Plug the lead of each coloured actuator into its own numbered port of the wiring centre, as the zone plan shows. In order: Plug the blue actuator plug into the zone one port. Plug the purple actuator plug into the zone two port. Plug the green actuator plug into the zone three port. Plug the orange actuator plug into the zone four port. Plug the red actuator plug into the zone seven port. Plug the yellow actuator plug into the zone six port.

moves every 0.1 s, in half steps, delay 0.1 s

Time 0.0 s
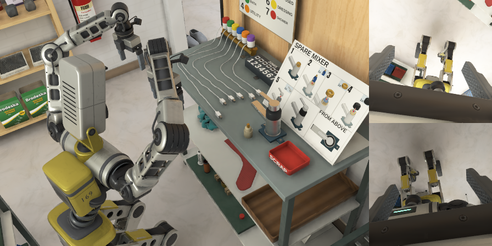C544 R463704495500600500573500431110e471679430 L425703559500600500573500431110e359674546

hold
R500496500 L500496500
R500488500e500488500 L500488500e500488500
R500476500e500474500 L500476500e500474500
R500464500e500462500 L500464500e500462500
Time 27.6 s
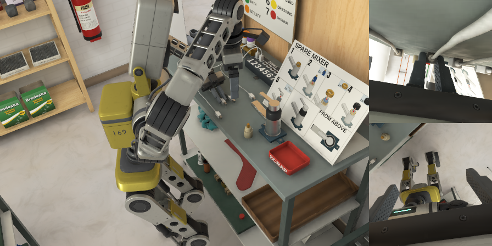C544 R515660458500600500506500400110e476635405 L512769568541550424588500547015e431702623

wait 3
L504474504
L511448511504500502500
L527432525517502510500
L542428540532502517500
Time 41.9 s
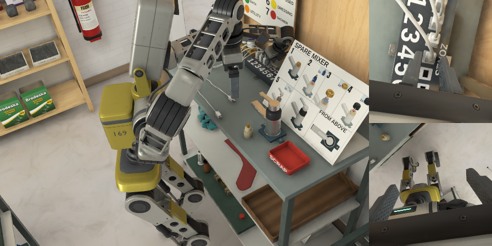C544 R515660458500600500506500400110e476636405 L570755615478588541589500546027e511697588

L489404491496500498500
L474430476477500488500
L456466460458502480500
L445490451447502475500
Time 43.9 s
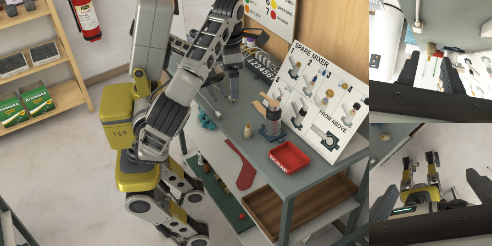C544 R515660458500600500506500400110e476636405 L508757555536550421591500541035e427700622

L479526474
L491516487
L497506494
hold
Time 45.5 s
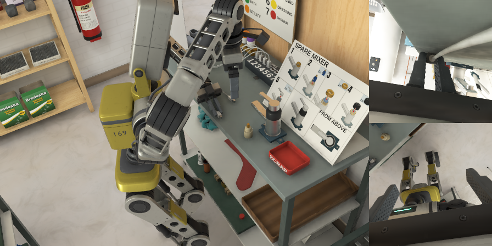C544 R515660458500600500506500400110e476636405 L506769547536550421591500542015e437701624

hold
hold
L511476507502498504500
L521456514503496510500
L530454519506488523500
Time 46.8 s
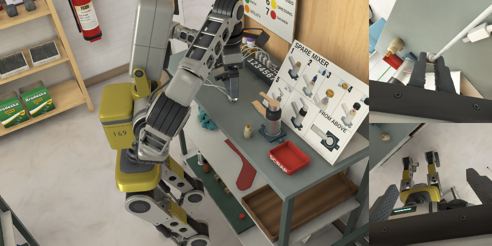C544 R515660458500600500506500400110e476636405 L526753560526580446538543582015e450700625

L562480540497430547500
L565482544490428543500
L567484544486428540500
L567484544484428538500
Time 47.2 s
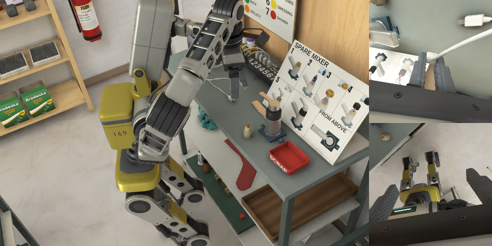C544 R515660458500600500506500400110e476636405 L538749568523586455485549586015e460701623

L567486544481428536500
L567490544481428536500
L565492544481428536500e549492485
L564494542481426536500
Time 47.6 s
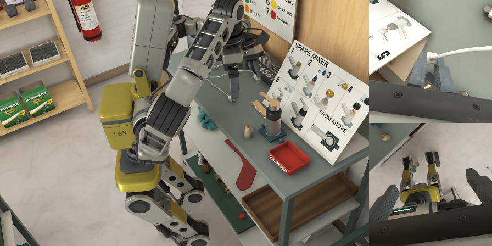C544 R515660458500600500506500400110e476636405 L554746579523587455427545551015e473701620

L562496540481426536500
L558500538482426538500
L556502539482428538500
L558506538483430536500
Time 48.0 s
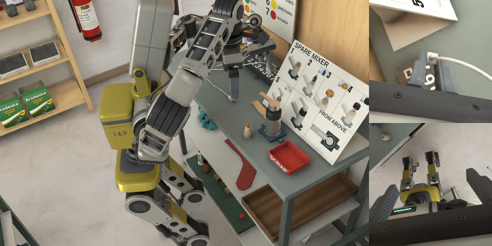C544 R515660458500600500506500400110e476636405 L565746586523587455404527505015e481701616

L556516535485440530500
L550524533488450523500
L537530526493468515500
L522532516497486506500
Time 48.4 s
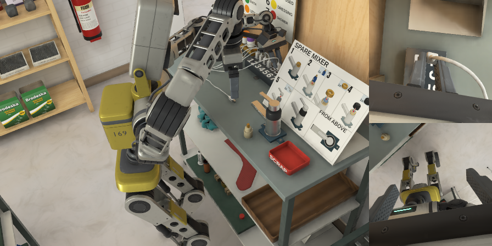C544 R515660458500600500506500400110e476636405 L577748594523586455408503460015e493701608

L511524507
hold
L500502500502500500500
hold
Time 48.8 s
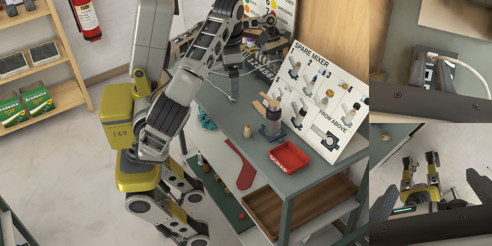C544 R515660458500600500506500400110e476636405 L580753596523586455411500454015e497703605

hold
hold
L500506500
L498514500
L498518500
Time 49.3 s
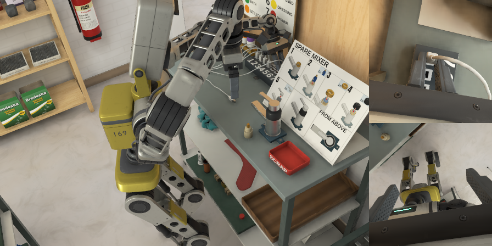C544 R515660458500600500506500400110e476636405 L580754596523587456411500454015e497703605

L500514500
L502512500
L500514500
hold
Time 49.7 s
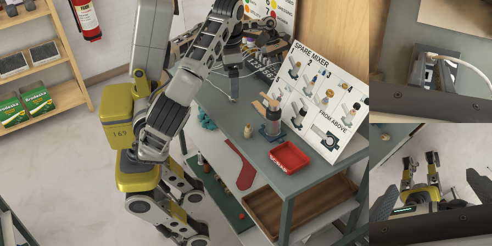C544 R515660458500600500506500400110e476636405 L580757596523587456411500454015e497705605

hold
hold
L502516500
L502524500
L502526500
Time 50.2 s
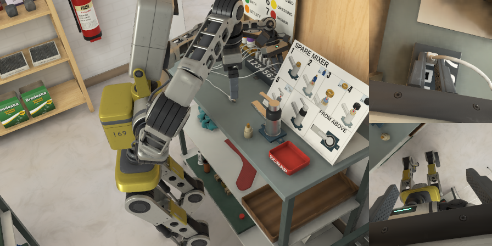C544 R515660458500600500506500400110e476636405 L580758596523587456411500454015e497705605

L502530500
L502530500
hold
hold
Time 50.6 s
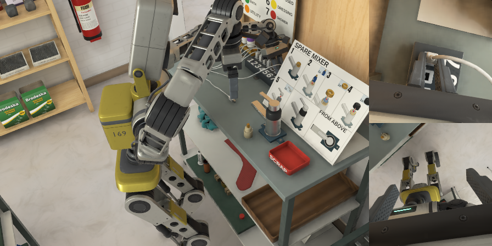C544 R514660458500600500506500400110e476636405 L580759596524586455411500454015e497706604

hold
L502510500
L502502500
L502500500
L502498500502500500513
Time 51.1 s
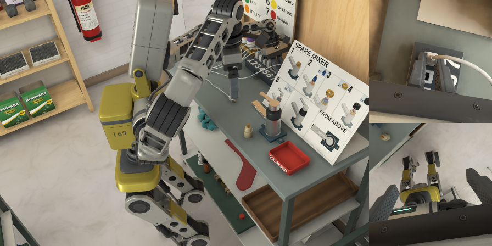C544 R515660458500600500506500400110e476636405 L580759596523586455411500454014e497706605

hold
L502500500500500500500
hold
L498496500
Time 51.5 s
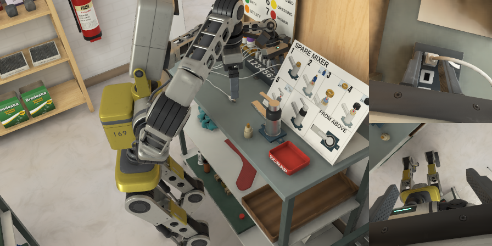C544 R515660458500600500506500400110e476636405 L580759596523587456411500454027e497706604

L495476509
L488452521
L479424534
L470410537502506498500
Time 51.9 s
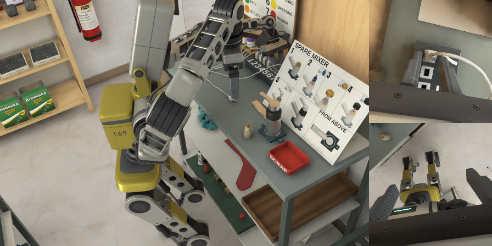C544 R515660458500600500506500400110e476636405 L579754598523587456411500454027e496703606

L454432519507528485500
L441466498513554473500
L441490488519568466500
L448500483519572464500
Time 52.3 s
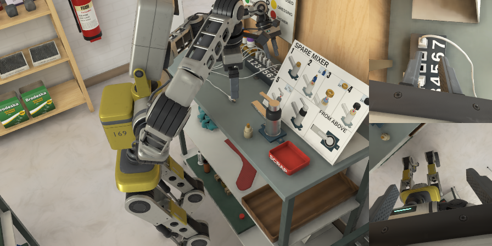C544 R515660458500600500506500400110e476636405 L568740602523587456403515479027e483699615

L452506479519572464500
L452510479519572464500
L449512477519572464500
L449514477517572464500
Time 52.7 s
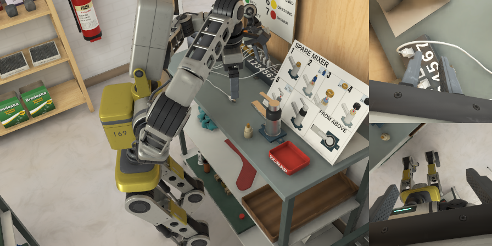C544 R515660458500600500506500400110e476636405 L559741598523587456411537527027e474700619

L449518475517572464500
L449518473519570464508
L447518473519570464500
L447520473517570464500
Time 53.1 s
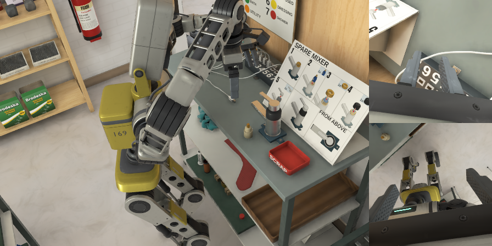C544 R515660458500600500506500400110e476636405 L548744593523587456450550571036e463701623

L449522473514570462500
L453522473510570457500
L455522474503566451500
L455522474499564448500
